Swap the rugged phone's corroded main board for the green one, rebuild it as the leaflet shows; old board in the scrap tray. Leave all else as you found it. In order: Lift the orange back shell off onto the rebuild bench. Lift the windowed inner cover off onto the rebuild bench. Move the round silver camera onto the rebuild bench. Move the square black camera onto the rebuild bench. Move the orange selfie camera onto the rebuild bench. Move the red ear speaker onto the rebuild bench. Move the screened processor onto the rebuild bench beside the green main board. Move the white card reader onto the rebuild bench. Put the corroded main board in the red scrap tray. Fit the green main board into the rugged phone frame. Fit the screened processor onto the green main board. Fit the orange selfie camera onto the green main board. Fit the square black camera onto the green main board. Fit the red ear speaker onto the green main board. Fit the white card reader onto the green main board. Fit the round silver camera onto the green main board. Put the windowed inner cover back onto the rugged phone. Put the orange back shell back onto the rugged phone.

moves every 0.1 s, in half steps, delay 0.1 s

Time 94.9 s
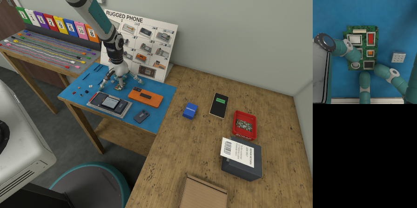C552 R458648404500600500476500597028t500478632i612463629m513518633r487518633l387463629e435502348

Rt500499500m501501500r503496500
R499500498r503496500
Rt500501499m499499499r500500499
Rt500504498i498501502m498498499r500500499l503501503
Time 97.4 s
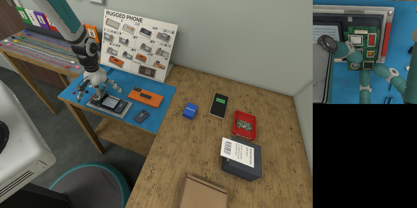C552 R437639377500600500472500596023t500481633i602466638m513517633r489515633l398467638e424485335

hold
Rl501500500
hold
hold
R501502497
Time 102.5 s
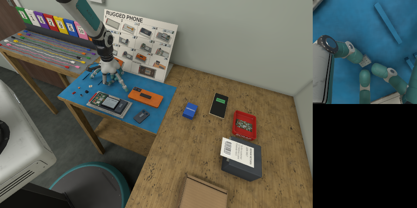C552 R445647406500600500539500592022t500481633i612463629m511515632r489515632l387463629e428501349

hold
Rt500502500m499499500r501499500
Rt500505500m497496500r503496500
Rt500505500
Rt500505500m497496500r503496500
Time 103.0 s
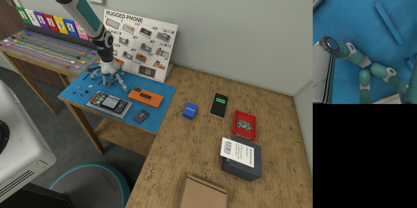C552 R446647406500600500539500592017t500484633i612463629m510513632r490513633l387463629e428501349

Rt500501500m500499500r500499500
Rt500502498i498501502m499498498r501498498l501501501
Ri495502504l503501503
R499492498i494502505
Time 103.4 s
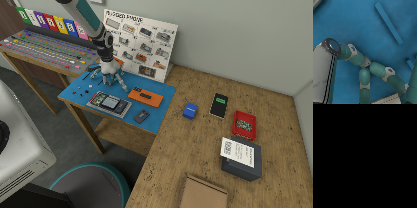C552 R446647406500600500539500592015t500485633i612464630m509513633r491513633l388463630e428501349

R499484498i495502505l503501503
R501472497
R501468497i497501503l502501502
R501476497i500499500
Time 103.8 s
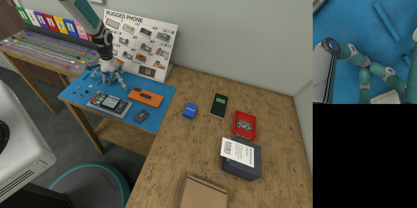C552 R446643406500600500539500592015t500485633i607466635m509512633r491513633l391464633e428499348

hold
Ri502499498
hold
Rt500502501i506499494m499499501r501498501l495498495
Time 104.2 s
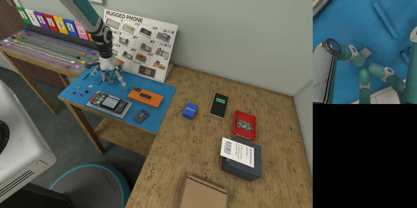C552 R446641406500600500539500592011t500487631i606465635m508511631r492511632l392465634e427497347

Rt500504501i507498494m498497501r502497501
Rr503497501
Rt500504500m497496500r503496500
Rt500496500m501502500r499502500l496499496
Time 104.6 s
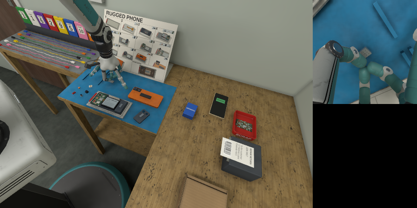C552 R446641406500600500539500592005t500491632i611464631m507509633r493509633l390464632e427497347

Rt500491500m503506499r496506499
Rt500490500m504507499r496508499
hold
hold
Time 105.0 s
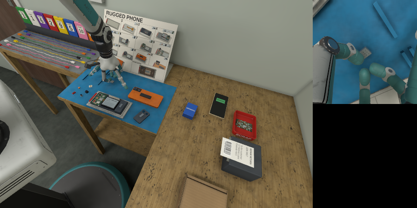C552 R446641406500600500539500592018t500483632i613463629m510513632r490513632l390464632e427497347

hold
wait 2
R499498498500502500500
hold
hold
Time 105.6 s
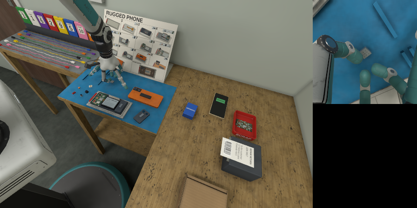C552 R445641406500600500540500592022t500481632i613463629m511515632r489516632l390464632e427497347

R498502496500492500500
R498510496500484500500
R496518497500482500500
R496522497500484500500
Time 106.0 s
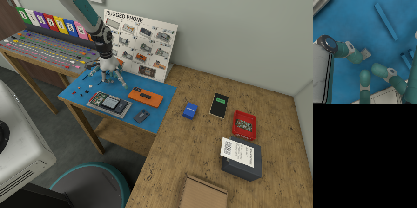C552 R445643406500600500535500594022t500481632i613463629m511515632r489516632l390464632e427498347

R497518495
R498512496
R499506498
hold
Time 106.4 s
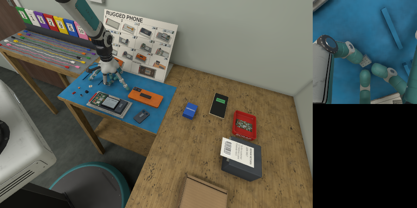C552 R445647406500600500528500596022t500481632i613463629m511515632r489516632l390464632e428501349

R501498497
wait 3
Rt500503500m498498500r502497500l498499498
Rt500505500m497497500r502496500
Rm497496500r502496500
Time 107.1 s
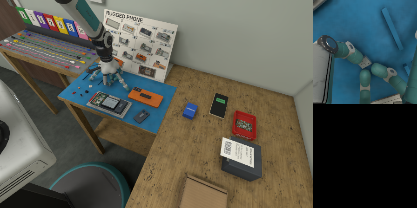C552 R445647406500600500528500596019t500483632i613463629m510514632r490515633l390464632e428501350

Rt500505500m497496500r503496500
Rt500500499m500499500r500499500
Rt500501499i498501501m499499498r501498498l500500499
R501496497i497501503l501501501
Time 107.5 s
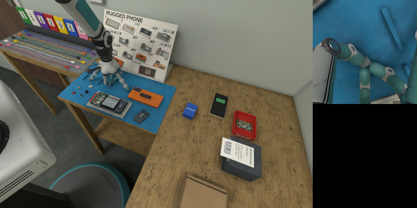C552 R445647406500600500528500596015t500485633i613463629m509513634r491513634l389464631e428501349

R499488498t500503499i497501503m499498498r502498498l502501501
R498478496i499500501
R500468496
R501470497i499500501l498499498
